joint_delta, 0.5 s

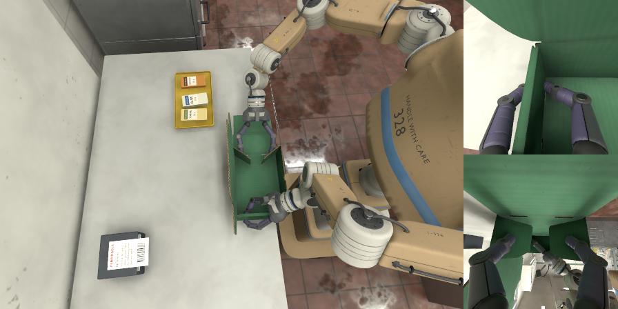R joints 77 42 -105 83 -24 31 -37, 436 -127 47, 4 82 -57, -100 5 1, 86, tips 0 -52 146, 0 51 147. L joints 89 -12 -129 87 -75 -46 -69, 491 101 23, 76 15 -63, 8 -99 -14, 2, tips 0 11 142, 0 -8 145. Torso joints 551. Base. Camera 554 218 867, -4 -38 -93, -100 8 1

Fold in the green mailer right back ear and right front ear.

R485437519493504449529501i500501500 L487494491481505498499498t500477488i500537474 B500500500
